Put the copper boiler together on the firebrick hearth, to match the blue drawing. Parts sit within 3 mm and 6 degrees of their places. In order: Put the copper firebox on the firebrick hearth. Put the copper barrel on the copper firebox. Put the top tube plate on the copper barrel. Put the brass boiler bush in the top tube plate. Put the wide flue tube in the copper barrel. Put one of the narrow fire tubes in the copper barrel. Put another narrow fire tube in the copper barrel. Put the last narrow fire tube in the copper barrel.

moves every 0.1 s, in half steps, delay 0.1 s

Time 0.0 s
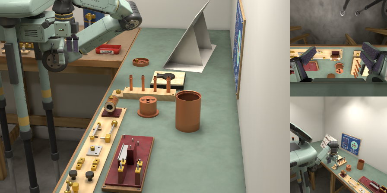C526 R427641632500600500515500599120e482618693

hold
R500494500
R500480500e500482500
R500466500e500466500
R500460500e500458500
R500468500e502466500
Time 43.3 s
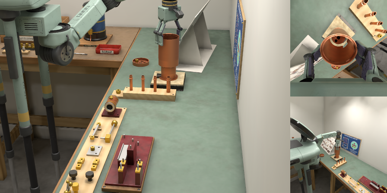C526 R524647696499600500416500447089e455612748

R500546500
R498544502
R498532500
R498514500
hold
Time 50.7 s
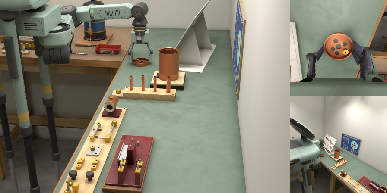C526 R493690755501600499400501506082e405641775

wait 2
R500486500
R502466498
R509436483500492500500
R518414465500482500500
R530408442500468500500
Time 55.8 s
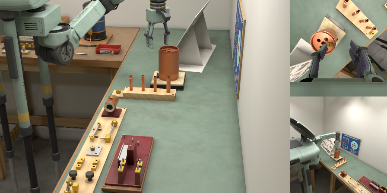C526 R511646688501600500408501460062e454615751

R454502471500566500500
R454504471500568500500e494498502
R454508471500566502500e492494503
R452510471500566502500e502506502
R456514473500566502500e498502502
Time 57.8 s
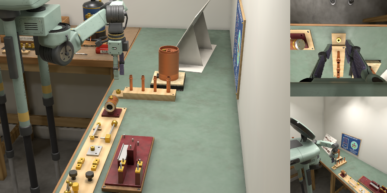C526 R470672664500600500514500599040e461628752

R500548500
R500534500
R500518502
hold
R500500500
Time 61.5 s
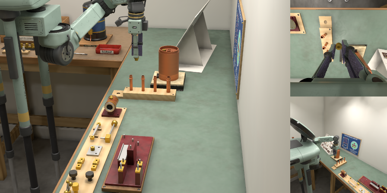C526 R492653680499600499514501599018e452620755

R589458566
R589468566502500498500
R587478564
R570492551
R551504538
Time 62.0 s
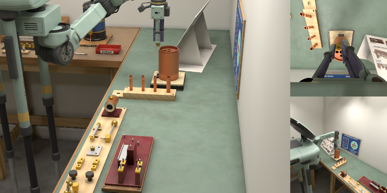C526 R515644696499600499514501599018e454620753

R530514520e498500500
R513520509e492494503
R504512502e492494503
R502506500500500498500
hold
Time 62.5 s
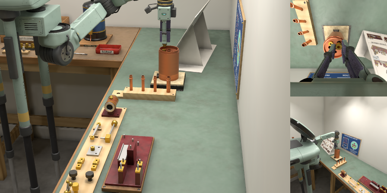C526 R520646700500600500514500599018e455620753

hold
R500504500
R500510500
R500516502
R500516502
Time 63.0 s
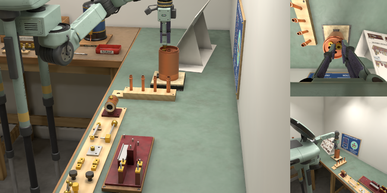C526 R520648700501600500514500599018e455620753

R500514500
R500512500
hold
R500502500
hold
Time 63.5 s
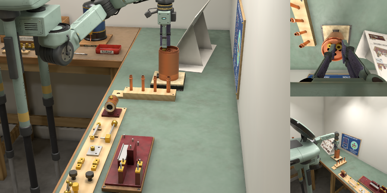C526 R520651700501600500514500599018e454622754

hold
R500500500500500500510
R500500500500500500508
hold
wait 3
R500490496
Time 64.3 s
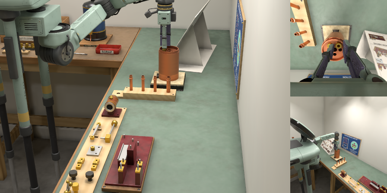C526 R520651700501600500514500599026e454622754

R501480490500500500510
R502476466
R502478442
R504488415
R505500399
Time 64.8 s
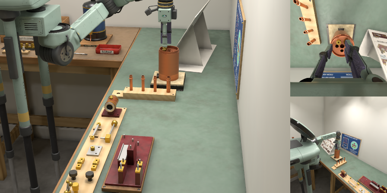C526 R520646691501600500514500599036e458619750

R506514389
R506526393e548492444
R505538401e544498449
R504548412e541508455
R503554436498500500500e532518470
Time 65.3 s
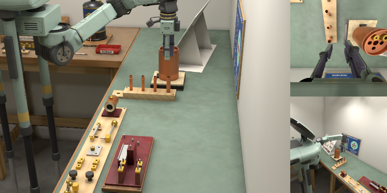C526 R522652664501600501514499599036e470616736

R501552460e521518482
R501542482
R499530492
R500516498
hold
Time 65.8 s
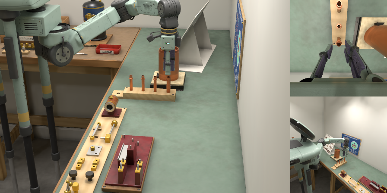C526 R522664656500600500514500599036e476620731

hold
hold
R500512500500500502500
R502524502500500502492
R502528502
R500520500
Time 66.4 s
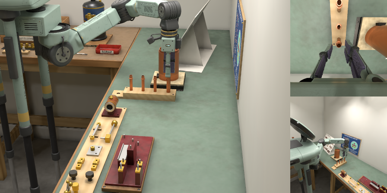C526 R522666656500600500514500599035e476622732

R500512500
R500504500
hold
R500500500500500500472
R500500500
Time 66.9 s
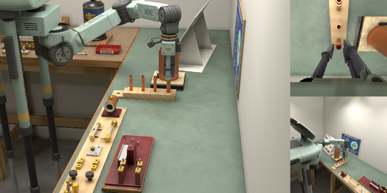C526 R522669656500600500514500599028e476623732

hold
hold
hold
hold
hold
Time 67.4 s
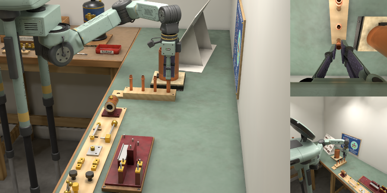C526 R522669656500600500514500599014e476623732

hold
hold
hold
R500488500
R500472500
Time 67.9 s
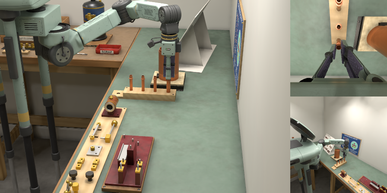C526 R522669656500600500514500599014e476623732

R500450502
R501432508
R502414528
R502404550
R503400568502500500500
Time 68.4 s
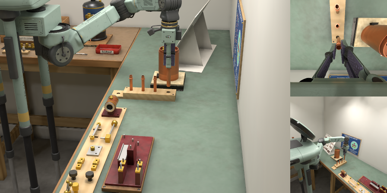C526 R523655659500600500514500599014e474617731

R503406576
R504412582
R504420590
R505444594e462474523
R507470594e456478529
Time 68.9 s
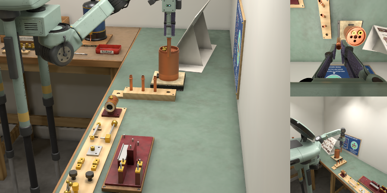C526 R523630679500600500515500599014e466609736

R505494574e468492526
R504508550
R502518524
R501524508
R500524502
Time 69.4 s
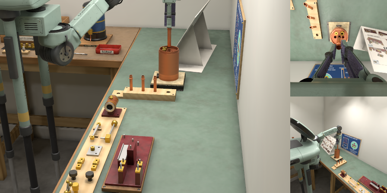C526 R525628696500600500515500599014e459608742

R500522500
hold
R500504500
hold
hold
R500504500
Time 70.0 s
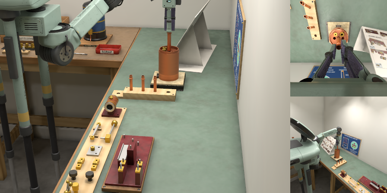C526 R524632696500600501514499599014e459610744

R498510500
R498512500
R500514500
R500524500
R500536500
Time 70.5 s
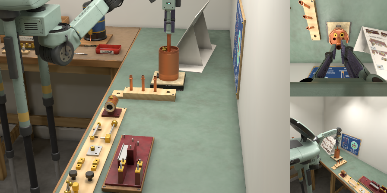C526 R524635696500600501515499599014e459611745

R500544500
R500544502
R500540500
R500538500
R500530500
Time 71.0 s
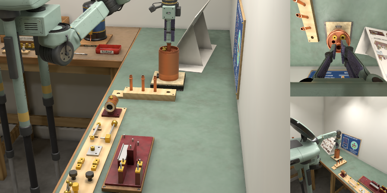C526 R524645696500600501515499599014e458617748

R500520500
R500512500
R500510500
R500506500
hold
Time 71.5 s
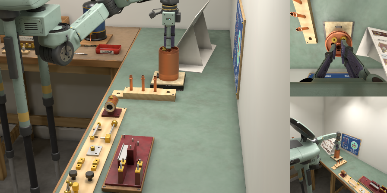C526 R524651696500600501514499599014e459619750

hold
R500500500500500500510
R500500500500500500508
hold
hold
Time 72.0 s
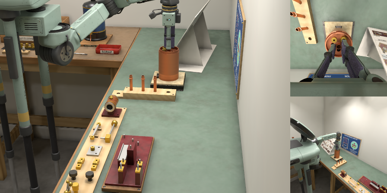C526 R524651696500600501514499599021e459620750

hold
hold
R498490498
R495478492500500500510e497482492
R488474471
R480476447
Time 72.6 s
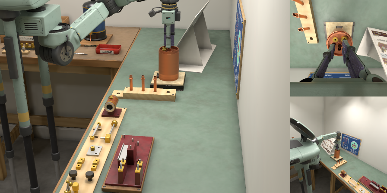C526 R524648695500600501514499599023e458618749

R471488426
R464498412
R464514414
R466526416e520492474
R468540418498500500500e522498476
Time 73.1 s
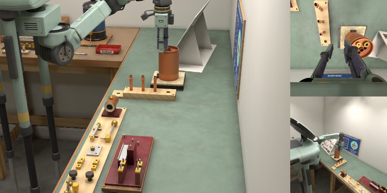C526 R515648674500600501514499599032e462614743

R468550420e524504476
R475554438
R485552461
R493542480
R495532492
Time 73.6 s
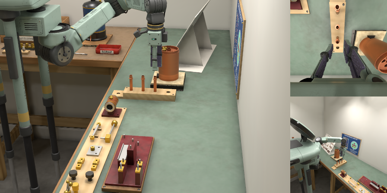C526 R509661658500600501514499599032e468615738

hold
R500506502
hold
hold
R502510500
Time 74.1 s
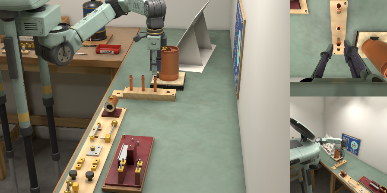C526 R508664658500600500514500599032e469617738

R502522498500500500492
R500526498
R500522500
R500512502
hold
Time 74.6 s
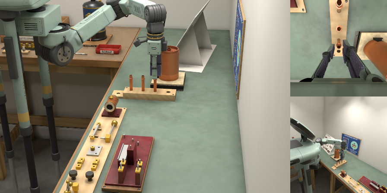C526 R509669658500600500514500599024e470619738

hold
R500500500500500500476
hold
hold
hold
hold
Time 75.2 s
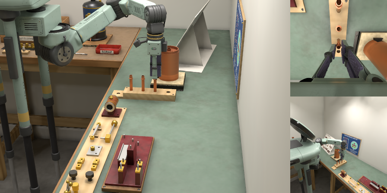C526 R509669658500600500514500599012e470619739

hold
hold
hold
hold
hold
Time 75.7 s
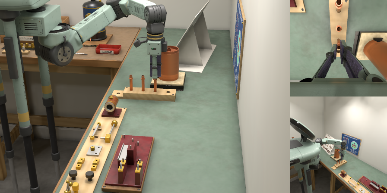C526 R509669658500600500514500599009e470619739

R500488500
R500474500
R500452500
R502436506
R510418525e480466499
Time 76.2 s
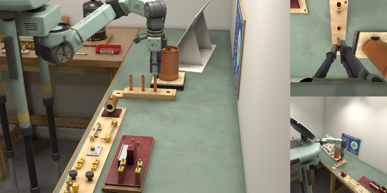C526 R509664658500600500514500599009e469617738

R517408547
R525404564
R527408572
R527414574
R530418578
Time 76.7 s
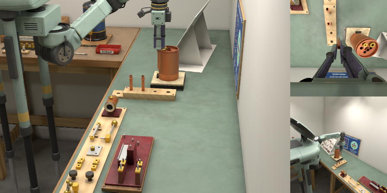C526 R514640671500600500514500599009e463610739

R530438576
R529462574504500498500e484488505
R530484576e483494511
R530494580e483498515
R525504562e487502515
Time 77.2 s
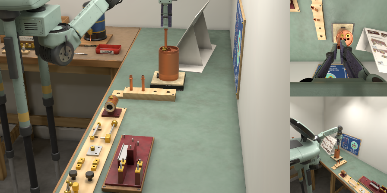C526 R521626691501600501514499599009e459607741

R515512541
R507520520
R503524508
R500524500
R500520498
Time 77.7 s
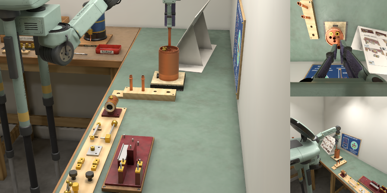C526 R525629701501600501514499599009e457609745

R500514500
hold
R500500500
hold
hold
R500502498
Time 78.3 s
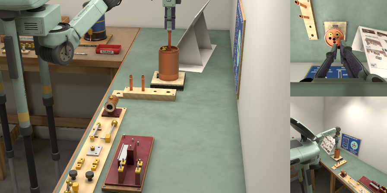C526 R525632701501600501514499599009e457610746

R500506498
R500508498
R500508500
hold
hold
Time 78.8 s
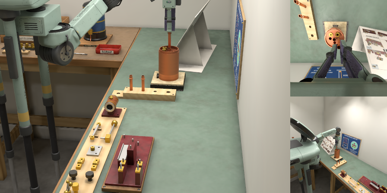C526 R525634700501600501514499599009e457611746

R500500500
hold
R500502500
R500512500
R500524500
R500536502
R500544502
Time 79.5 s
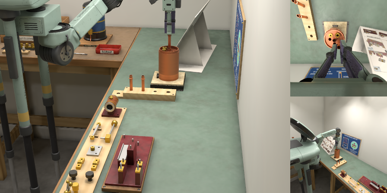C526 R525637700501600501514499599009e457612747

R500546500
R500544500
R500536500
R500524500
R500516500
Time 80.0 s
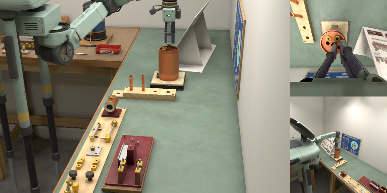C526 R525648701501600501514499599009e457618751

R500512500
hold
R500502500
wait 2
R500500500500500500510
R500500500500500500508
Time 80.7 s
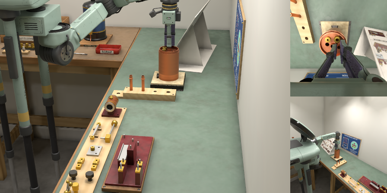C526 R525651701501600501514499599009e457619751

hold
hold
hold
hold
R498488496
R491476489500500500515
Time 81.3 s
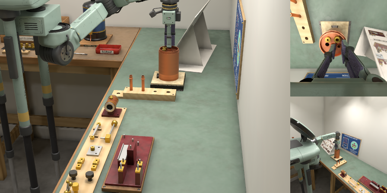C526 R525651701501600501514499599017e457619751

R475476466
R460482441e497478488
R446492422e499478486
R438500412e503480486
R440512412498500502500e507486485
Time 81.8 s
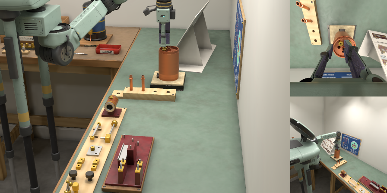C526 R517646689501600501514499599032e456614749

R442524414
R442538418
R442548418
R453552433
R469552454e536538493
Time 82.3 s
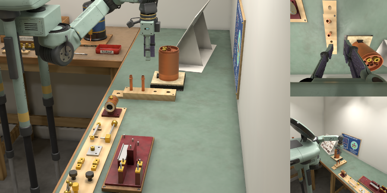C526 R501654666501600501514499599032e460612744

R482546475e532546500
R493536488e518532503
R498520496e504512504
R500506498498500500500e500504504
R500500500e498500502
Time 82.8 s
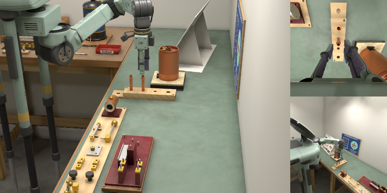C526 R496664660500600501514499599032e465619743

hold
R500500500
R500510500
R500520500500500500492
R500524500
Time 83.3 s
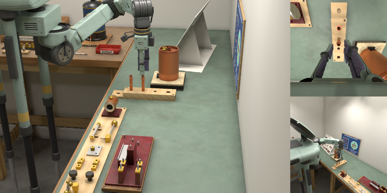C526 R496665660500600500514500599032e465619743

R500522500
R500514500
hold
hold
R500500500500502500476
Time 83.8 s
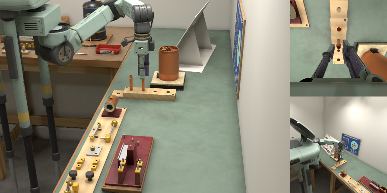C526 R496669660500600500514500599024e466621744

hold
hold
hold
hold
hold
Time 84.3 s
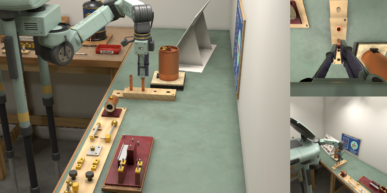C526 R496669660500600500515500599010e466621744

hold
hold
hold
hold
R500488500
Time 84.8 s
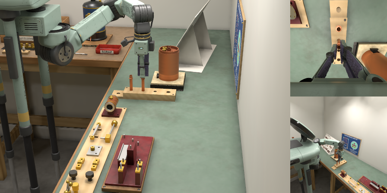C526 R496669660500600500515500599009e466621744

R500474500
R502452500
R504434506
R520420523
R539410541
